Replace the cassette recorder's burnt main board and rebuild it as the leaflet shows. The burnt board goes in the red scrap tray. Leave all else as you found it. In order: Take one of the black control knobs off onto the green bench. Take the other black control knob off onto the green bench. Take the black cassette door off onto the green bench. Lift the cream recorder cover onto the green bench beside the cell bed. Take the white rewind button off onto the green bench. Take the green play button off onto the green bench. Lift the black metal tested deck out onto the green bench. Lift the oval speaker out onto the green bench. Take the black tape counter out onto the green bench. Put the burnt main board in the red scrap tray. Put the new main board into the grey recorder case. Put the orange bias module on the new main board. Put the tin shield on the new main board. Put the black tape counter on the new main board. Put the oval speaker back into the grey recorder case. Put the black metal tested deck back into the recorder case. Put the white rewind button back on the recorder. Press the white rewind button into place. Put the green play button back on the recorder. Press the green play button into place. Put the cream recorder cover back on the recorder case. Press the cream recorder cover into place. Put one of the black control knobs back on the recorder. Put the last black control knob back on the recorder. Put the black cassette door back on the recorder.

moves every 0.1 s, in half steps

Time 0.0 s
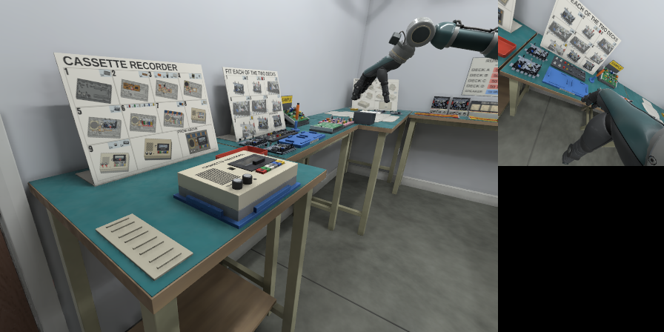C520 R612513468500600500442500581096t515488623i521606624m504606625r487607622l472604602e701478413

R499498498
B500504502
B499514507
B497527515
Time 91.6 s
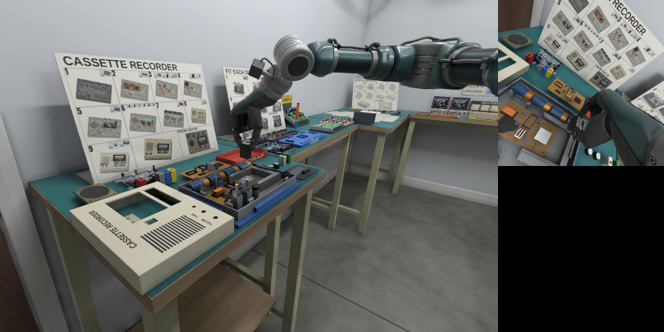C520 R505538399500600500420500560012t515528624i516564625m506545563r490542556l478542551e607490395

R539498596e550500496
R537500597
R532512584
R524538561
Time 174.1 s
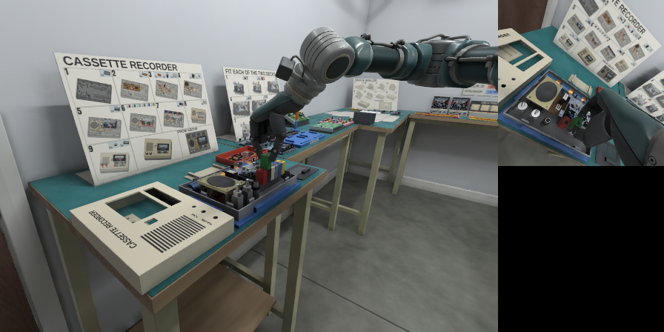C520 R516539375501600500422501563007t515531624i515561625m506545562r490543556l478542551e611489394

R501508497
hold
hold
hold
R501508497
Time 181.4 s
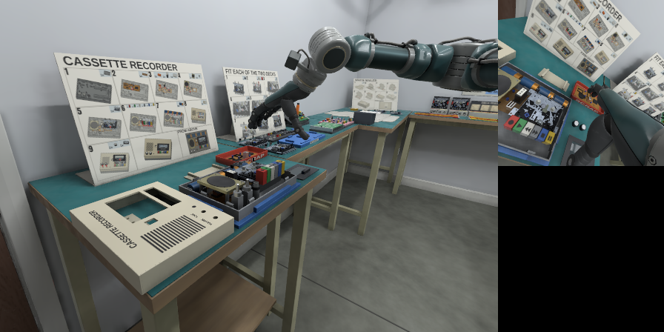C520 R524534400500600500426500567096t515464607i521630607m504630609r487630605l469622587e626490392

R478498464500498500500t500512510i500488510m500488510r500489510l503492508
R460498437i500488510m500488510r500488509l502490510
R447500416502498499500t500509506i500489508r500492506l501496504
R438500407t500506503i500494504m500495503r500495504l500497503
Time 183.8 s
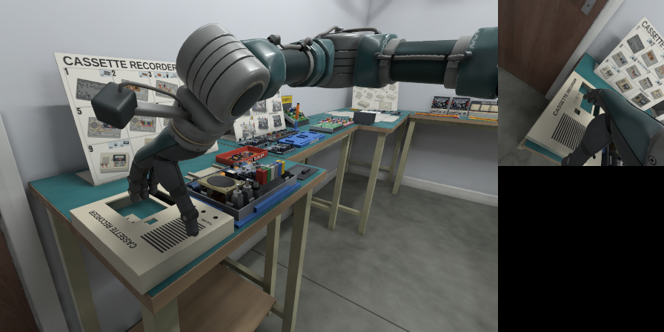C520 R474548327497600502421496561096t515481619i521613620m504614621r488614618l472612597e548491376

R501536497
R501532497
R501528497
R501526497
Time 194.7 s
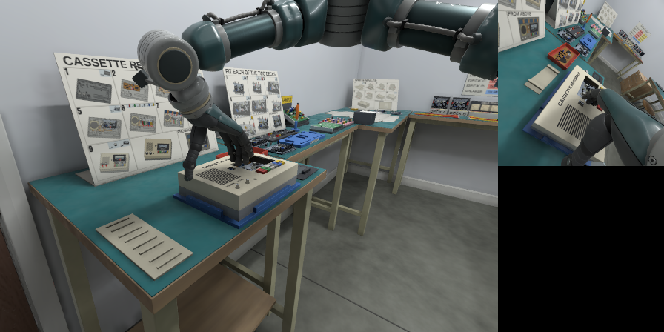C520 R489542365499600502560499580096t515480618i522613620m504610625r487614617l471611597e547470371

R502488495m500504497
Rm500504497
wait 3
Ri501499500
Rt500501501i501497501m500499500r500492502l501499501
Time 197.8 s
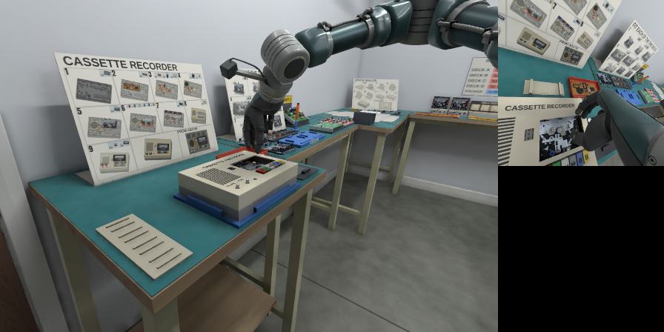C520 R511539395499600500468500595027t515524624i523567625m506567625r490540566l479539559e597467390

R527498538500462500500t501503500i500499500m500499500r500499500
R528498540500462500500t500498501i500503501m500502501r500500501l500500501
R528498540500464500500
R529500538500464500500e562520497
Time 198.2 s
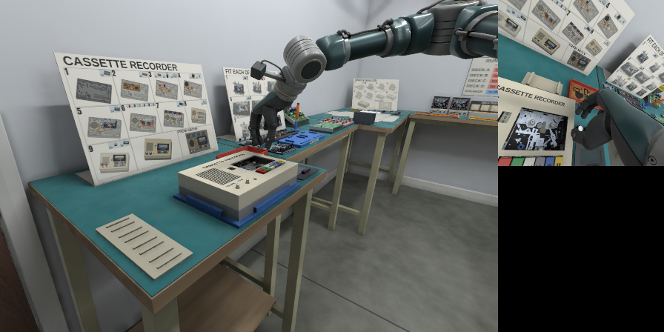C520 R517539404500600499443500582027t515526624i523568626m506568625r490540566l479539560e613472391

R529504538500462500500e559524496
R527516536501464502500e554540499
R526538535503468501500e539546500
R519554524502476499500
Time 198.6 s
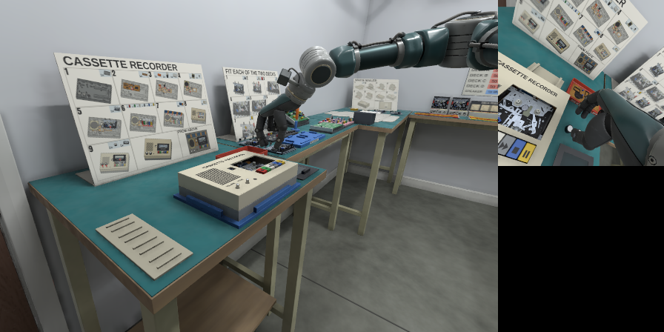C520 R523543412500600500424500565028t515525624i523569626m506568625r490540566l478539560e623479391

R509554511500488500500
R502540499
R501518497
hold
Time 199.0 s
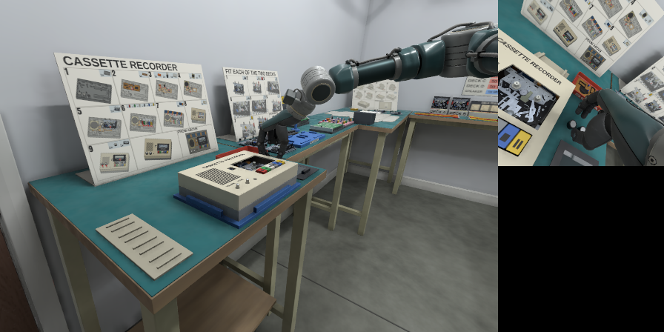C520 R524552414500600499420501560028t515525624i523569626m506568625r490540566l478539560e624482391

hold
R499514498
R500530500
R500536500
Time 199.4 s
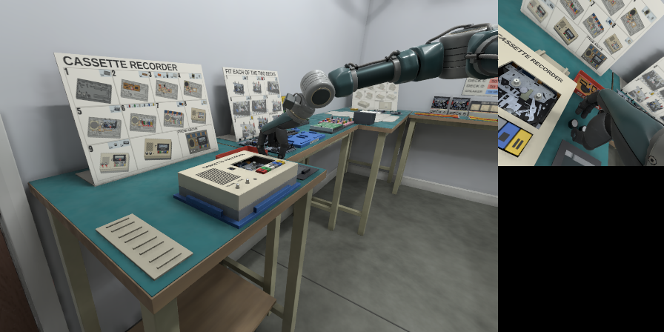C520 R524555414500600500420501560028t515525624i523569626m506568625r490540566l478539560e623483392

R501530497
R501516497
hold
hold
Rt500502500i500496500m500497500
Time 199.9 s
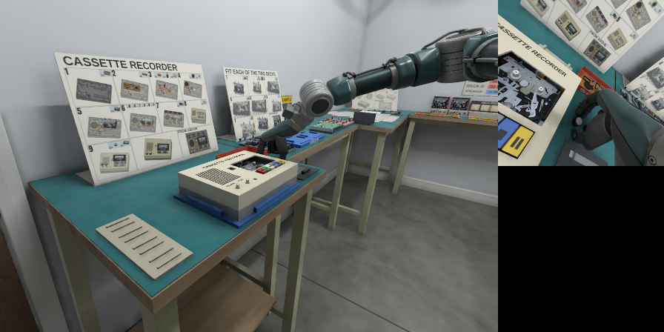C520 R524559414500600499420501560028t515525624i523569626m506568625r490540566l478539560e623485392

Rt500504500i500494500m500495500
Rt500504500i500494500m500495500
Rt500504500i500494500m500495500
Rt500503500i500494500m500495500
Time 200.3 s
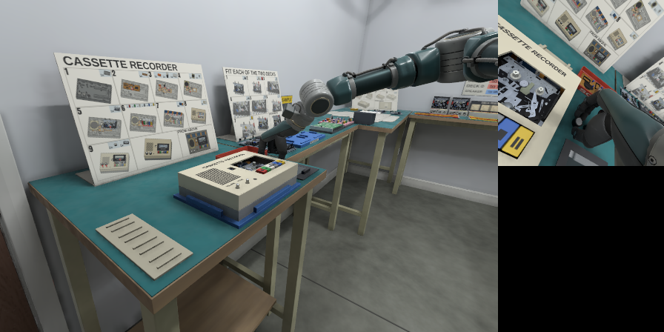C520 R524559414500600499420500560017t515530624i523562626m506562625r490540566l478539560e623485392

Rt500503501i500494500m500495500
Rt500499500i500498499m500499499
Rt500506498i500497498m500498498r500500499l500500499
Rt501512496i499496498m500496498r500500497l501500497
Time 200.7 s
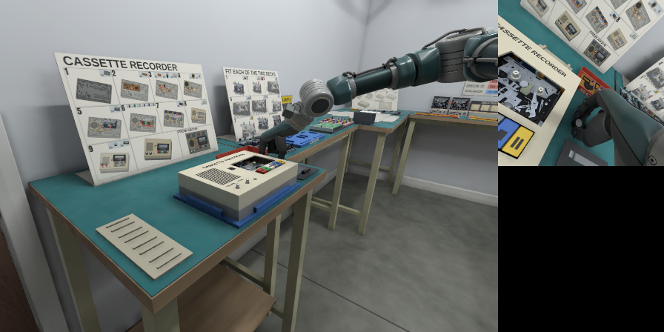C520 R524559414500600500420500560015t515529625i524558626m506560625r490540566l478539560e623485392

Rt502516495i499494498m499494498
Rt502514496r500500497l501501497
Ri499492497m499493497r500500497l501500497
Rm500493497r500500497l500500498
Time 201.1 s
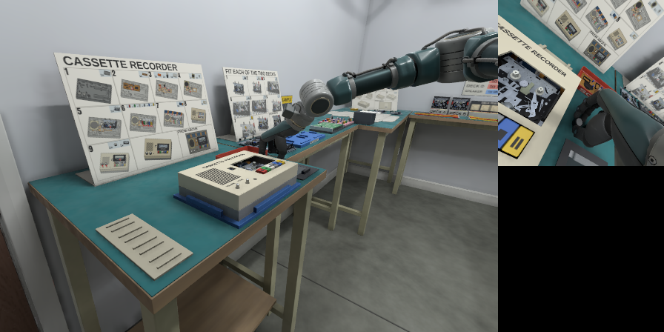C520 R524559414500600499420500560012t515532624i524558625m506560625r490540562l479540556e623485392

Rr500500497l500500498
hold
R499496498i498493498r500501497l500501498
R499476498
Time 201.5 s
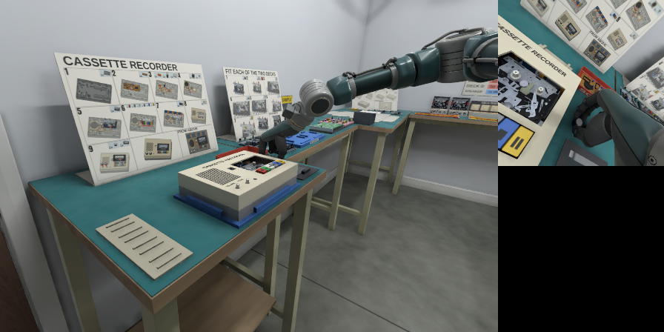C520 R524559414500600499420501560012t515532624i525558625m506559625r490540560l479540554e623485392

R500450496e511484495
R500424496r499501498l500501498e512472493
R498410490
R489420465
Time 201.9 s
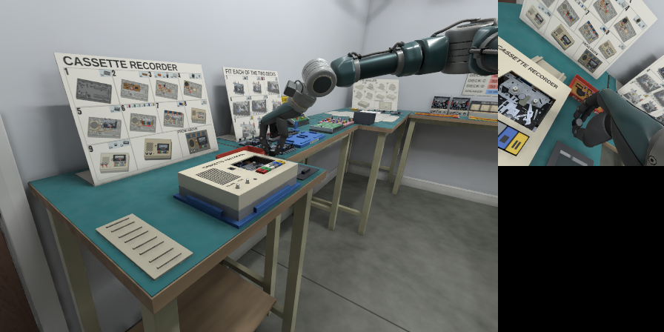C520 R524545414500600500420500561012t515532624i524558625m506559625r490541556l478541551e625480391

R479440437r500502499
R471468412
R468488401e462476503
R467500397e451472503
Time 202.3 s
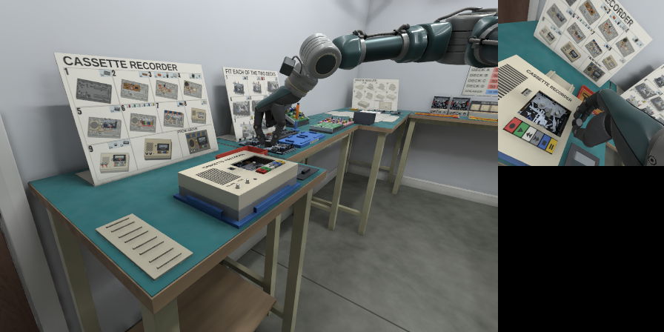C520 R518537397500600500420500561012t515532624i524558625m506559625r490543556l478541551e620475391

R467500397
R466500395
R466500395
R467498397
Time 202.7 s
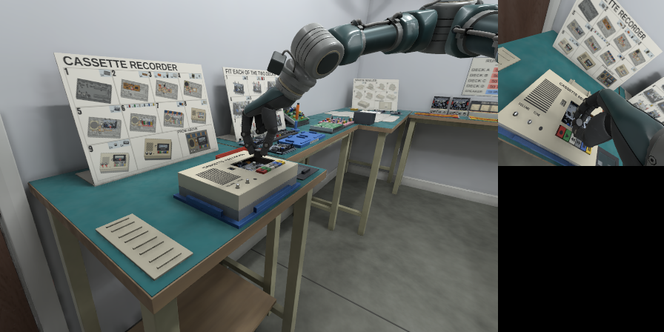C520 R511537376500600500420500561012t515532624i524558625m506559625r490543556l478541551e606470392

R467500397499498498500e415472489
R467500399
R470502406
R480514434
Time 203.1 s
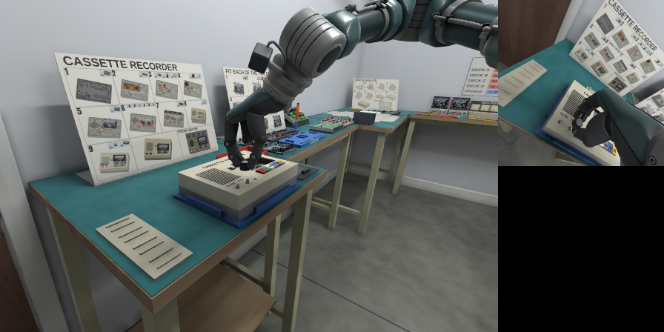C520 R503537355501600500420501560012t515532624i524558625m506559625r490543556l478541551e588465389

R489524464500500500500
R496518485
R499508494
hold
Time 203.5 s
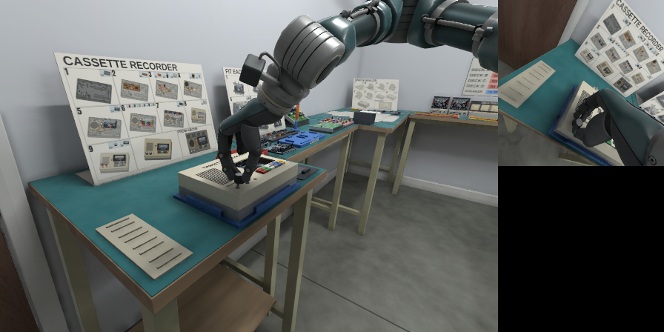C520 R502541350501600500420501560012t515532624i524558625m506559625r490543556l478541551e582466388

hold
R496500500
R494504501500502500500
R496506500
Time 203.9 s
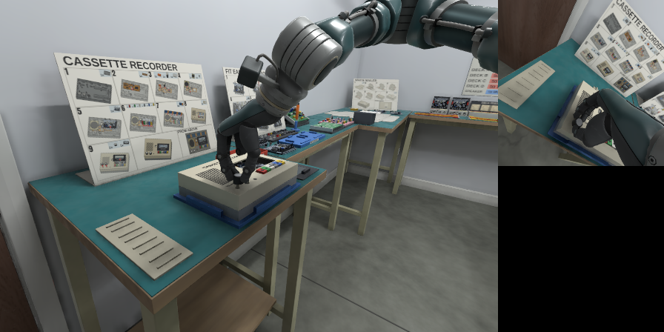C520 R501541351501600499420501561012t515532624i524558625m506559625r490543556l478541551e582467388

R497508499
R499508498
R501510497
R501510497
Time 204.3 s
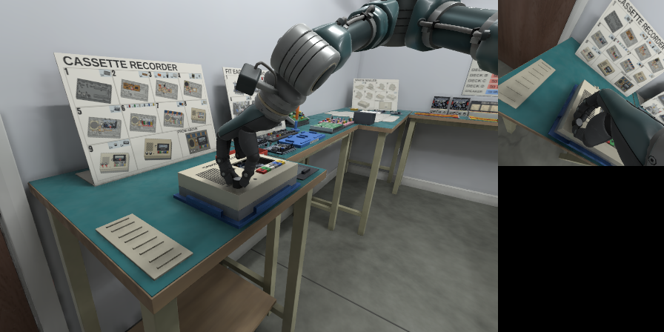C520 R501543351501600499420501561012t515532624i524558625m506559625r490543556l478541551e581468388

R501512497
R501508497502500499500e495498498
hold
hold
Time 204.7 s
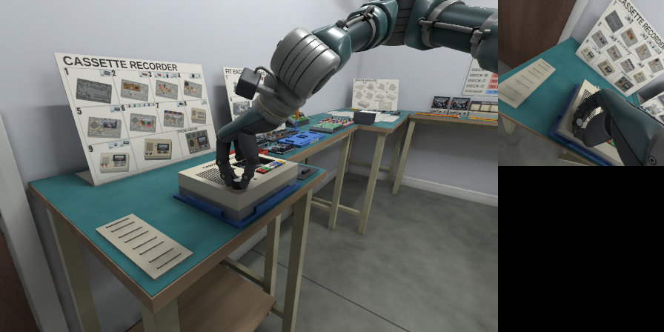C520 R501544351500600500420500561012t515532624i524558625m506559625r490543556l478541551e580468388

R501504497500500500500
hold
hold
R501502497
R501500497
R501498497
R501498497
R501498497
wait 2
Rt500507498i499496499m500497499
Rt499500500i500499500m500499500
Rt500499500i500501500m500501500
Rt500498500i500501500m500501500
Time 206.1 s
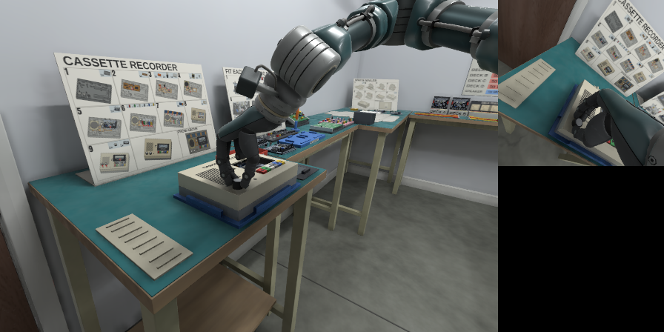C520 R501544351500600500420500561015t515530624i524559626m506561625r490543556l478541551e580467388

Rt500498500i500502500m500502500
Rt500498500i500503500m500503500
Rt500495500i500509499m500507499r500499504l500500502
Rt500497500i500507499l500499503
Rm500504500r500498507l501498506
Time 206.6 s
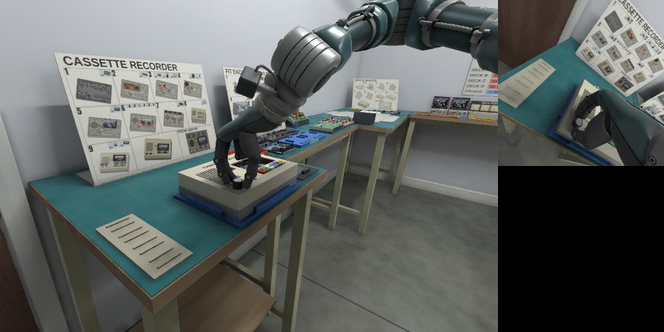C520 R501544351501600500420500561026t515526624i524567625m506567625r490542559l478541553e580467388

hold
R499484498r500501503l500500503
R500460500r500500502l500500502
R509454522r500500502l500500502
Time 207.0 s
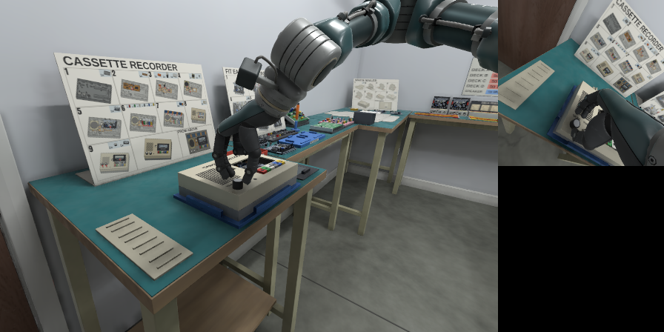C520 R501540351501600500420500561028t515526624i524568625m506568625r490542564l478540558e582466388

R525468559e573496512
R536484589r500499501e597512519
R541494600r500499501e601522517
R539500601e597526513
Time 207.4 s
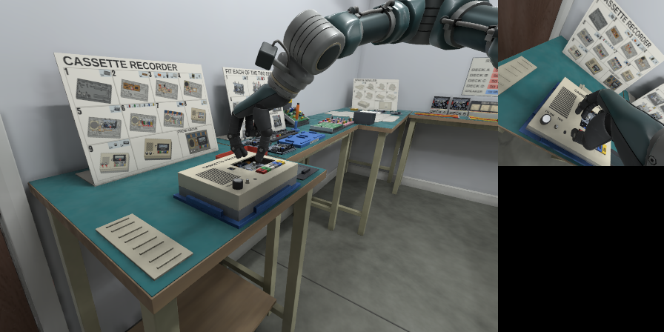C520 R507535365501600500421500561028t515526624i524568625m506568625r490541565l478539559e600467391

R538500599e587528506
R538498599501500502500e583530501
R541498600e577530497
R542500602e567530495
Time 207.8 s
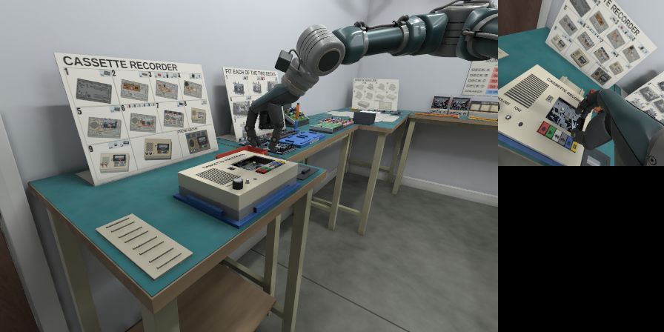C520 R516535390500600500420500561028t515526624i524568625m506568625r490540566l478540559e618473391

R539500601e556526493
R539502601e547522493
R539504601e536518493
R534524583
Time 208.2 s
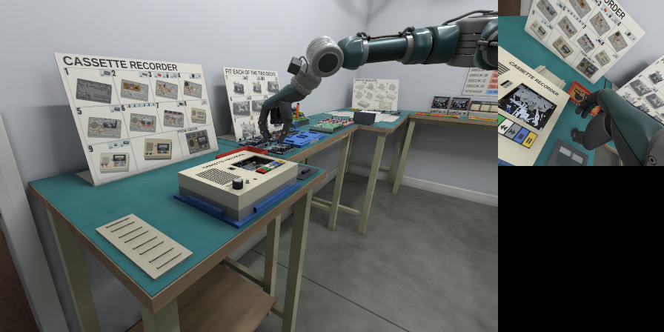C520 R525536412500600500420500561028t515526624i524568625m506568625r490540566l478540559e627478389

R522560556
R512576528
R504566509
R502542499
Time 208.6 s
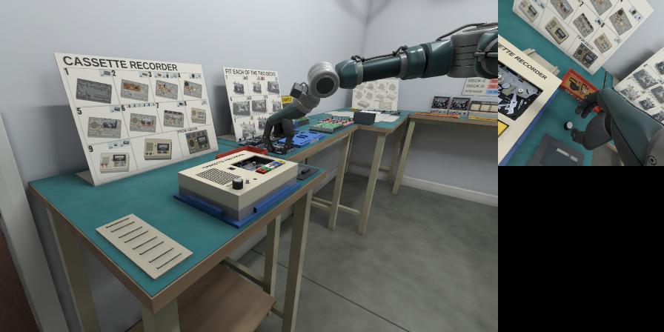C520 R528550421500600500420500560028t515526624i524568625m506568625r490540566l478540559e628483390

R501518497
hold
hold
R501516497
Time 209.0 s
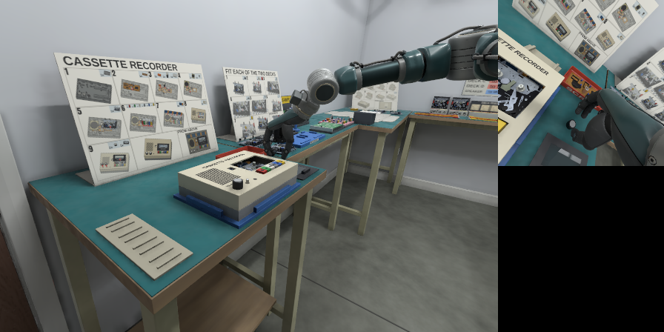C520 R528552421500600500420500560028t515526624i524568625m506568625r490540566l478540559e628484390

R499532498
R499536498
R499528498
R501514497e503516501
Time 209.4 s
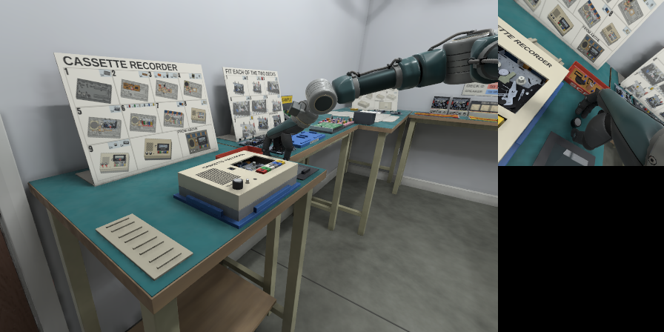C520 R528559421500600500420500560028t515526624i524568625m506568625r490540566l478540559e627486391

R501504497
hold
Rt500502500i499499500m500498500
Rt500504500i499497500m500495500
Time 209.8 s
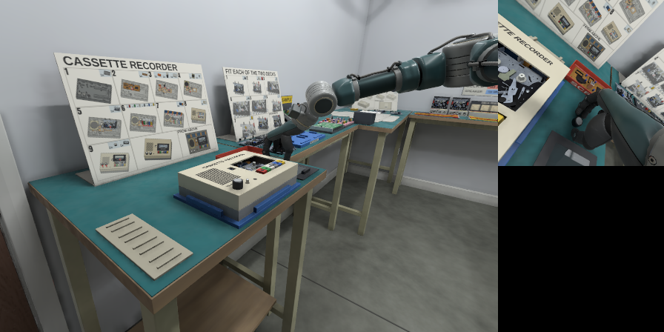C520 R529560421500600500420500560026t515527624i524567625m506567625r490540566l478540559e627487391

hold
Rt500503500i500497500m500495500
Rt500503500i500497500m500495500
Rt500503500i500497500m500495500
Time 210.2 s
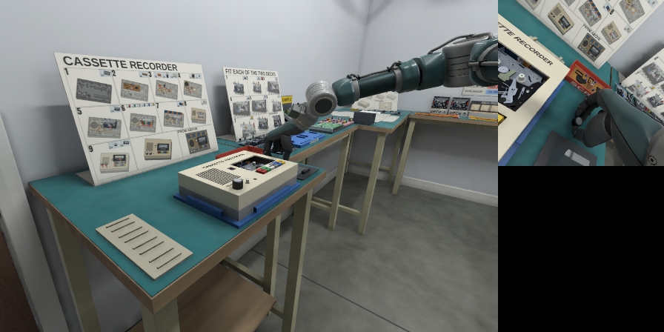C520 R529560421500600500420500560017t515530624i524564625m506562625r490540566l478540559e627487391

Rt500503500i500497500m500495500
Rt500499500i500497500m501500500
Ri500496500m500501499
Rt500502499i500501500m500498499
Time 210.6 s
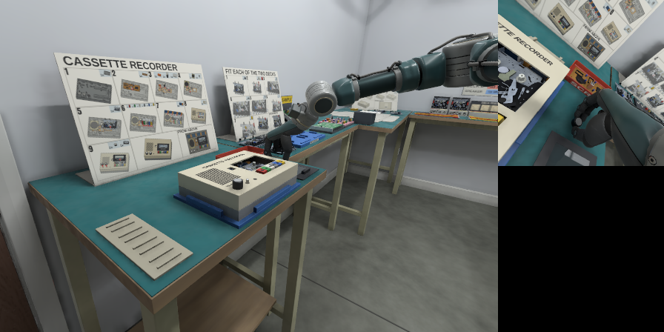C520 R528560421500600500420500560016t515529624i524561625m507560625r490540566l478540559e627487391

Rt501508499i500500499m499495499r500500499
Rt501512497i499498499m500494498r500500497l501500497
Rt500508498m500496498
Rt500508498i499496499m500495498r500500497
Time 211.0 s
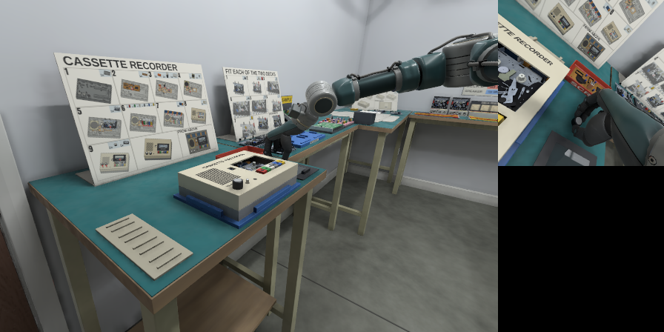C520 R529560421500600500420500560013t516532624i523562625m507559625r490540563l479540556e627487391

Rt500508498r500500497l500500498
Rl500500498
Rt500509497r500500497l500501498
R500494496t500510497i500496499m499494498r500500497l501501498
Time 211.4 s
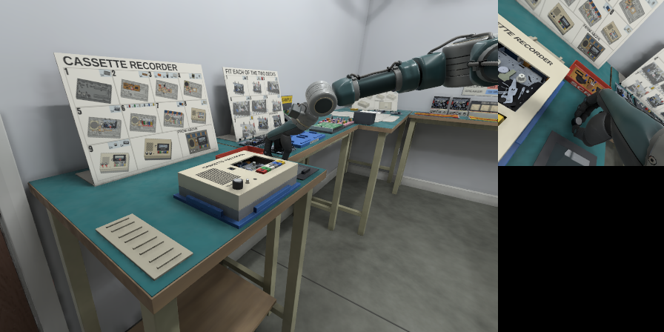C520 R529560421500600500420500560013t516532624i523562625m506558625r490540560l479540554e627487391

R500476496l500501498
R499450498r500501498l500501498
R499424498i499495499m500494497
R499410492r500501499l500501498
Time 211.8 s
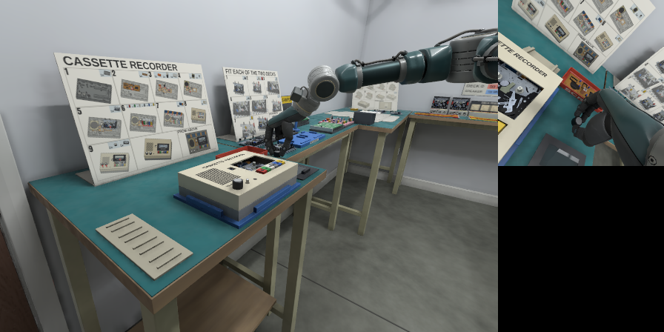C520 R528548421500600500421500561012t516532624i524561625m506558625r490541557l478541552e629485390

R490416467t499511497r499501499e507476495
R480436439e495472498
R470464415i499495498r500501499e479476502
R466488401t500513496m500493497r500502499e472482506
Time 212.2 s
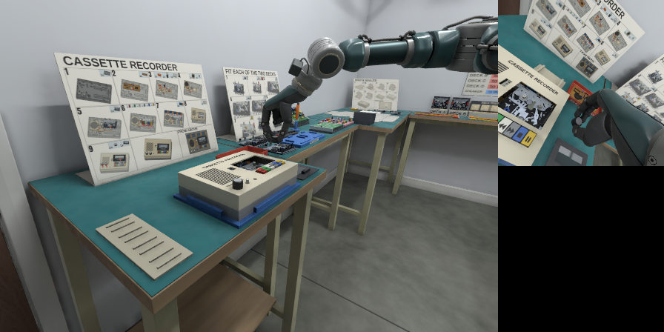C520 R524537407500600500421500561012t515532624i523561625m506558625r490542556l478542551e628480390

R466498395
R466498395
R464500396
R464500396e437474505
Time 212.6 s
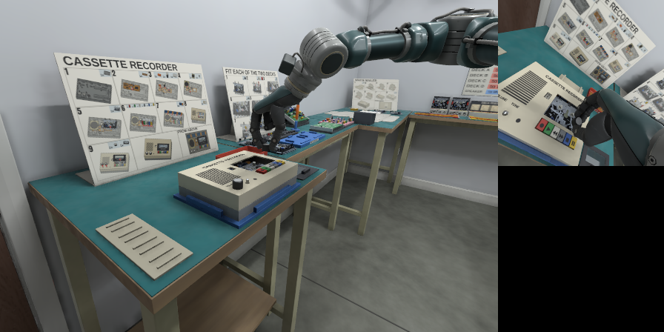C520 R517536388500600500421500561012t515532624i523561625m506558625r490543556l478542550e618476392

R466500395499500498500
R466500395
R465500399
R469502407e418480492
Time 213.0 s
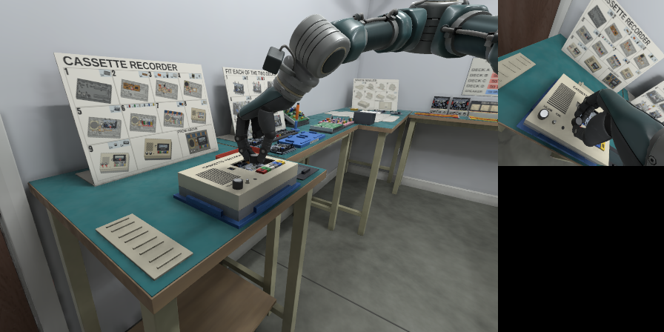C520 R508537364500600500421500561012t515532624i523561625m506558625r490543556l478542550e600471392

R478514433
R488524462
R497518484
R499506494
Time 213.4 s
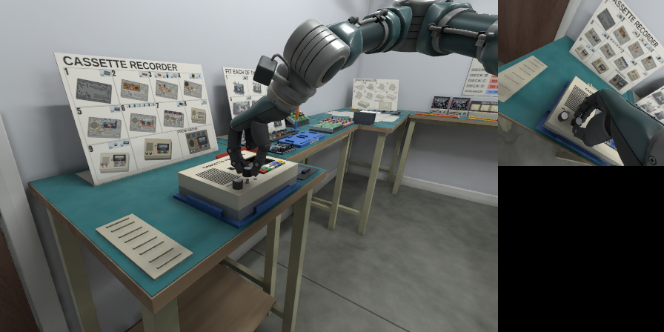C520 R506540357500600500421500561012t515532624i523561625m506558625r490543556l478542550e591470391

hold
hold
R499504498
R502510499
R502512499
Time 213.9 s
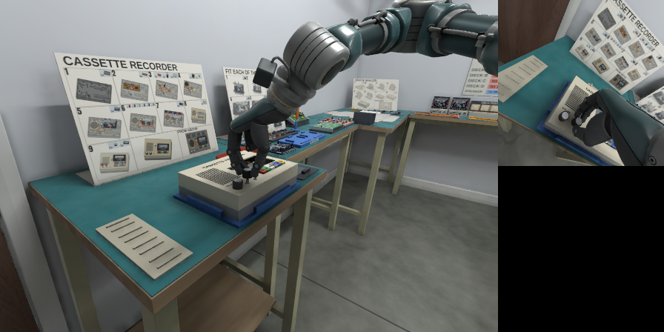C520 R506541357500600500420500561012t515532624i523561625m506558625r490543556l478542550e590471391

R501510497
R499508498
R499510498
R501514497
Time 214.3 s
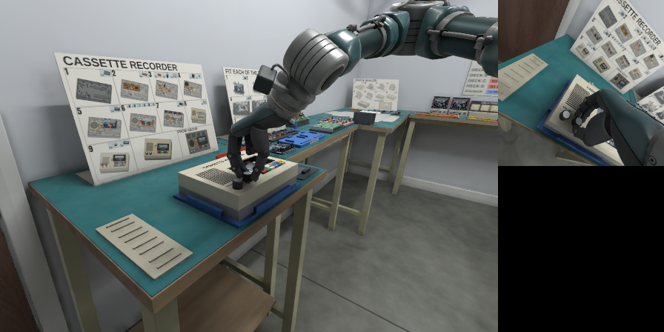C520 R506543357500600500421500561012t515532624i523561625m506558625r490543556l478542550e590472391

R501512497
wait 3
R500502496
R500500496
R501498497
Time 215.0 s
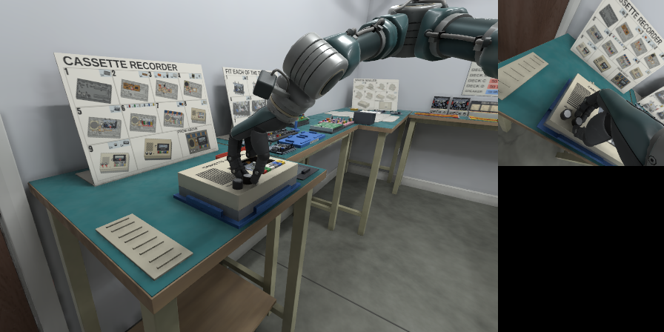C520 R506544357500600500421500561012t515532624i523561625m506558625r490543556l478542550e590473391

R501496497
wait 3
Rt501509497i500496499m500494497
Rt500503499i500499500m500498499
Rt500499500i500501500m500501500
Rt500499500m500501500
Rt500498500i500502500m500502500
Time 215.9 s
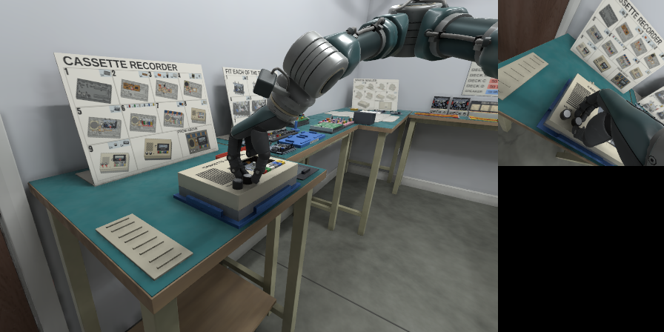C520 R506544357500600500420500561016t515530624i524563625m507560625r490543556l478542550e590473391

Rt500498500i500502500m500502500
Rt500495500i500506500m500507500r500499501l500499501
Ri500505500m500508500r500499502l501497503
Ri500503500m500506500r500498506l500499504
Rr500499504l500499503
